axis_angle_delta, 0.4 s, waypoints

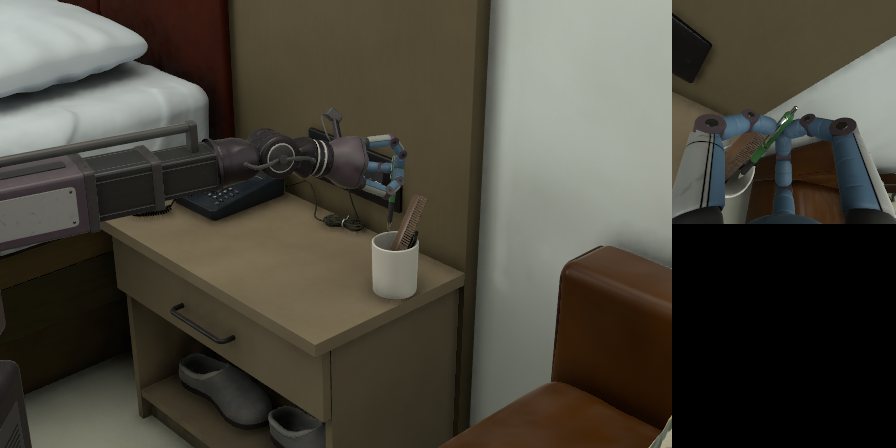R 474 -713 718, 47 -83 -29, -77 -55 33, 6, tips 0 -18 131, 6 4 132, -7 3 132. Camera -1244 -699 1431, 90 5 -43, 5 -100 -1

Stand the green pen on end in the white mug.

position: 0.0 0.6 0.0; gripper: 0.0; thumb: 0.0 0.6 -0.2; index: -0.9 -0.6 -0.6; middle: 0.9 -0.5 -0.6
